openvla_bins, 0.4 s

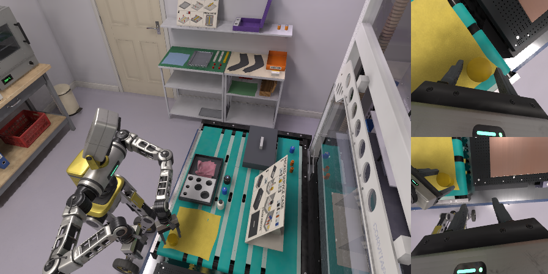R -285 507 1182, 29 72 63, -11 68 -72, 56. L -173 522 1357, 20 90 39, -91 32 -26, 71. Base. Camera 1370, -4 -70 -71

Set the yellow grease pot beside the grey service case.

128 128 128 128 128 128 129 128 128 129 128 128 128 108 128 128 128
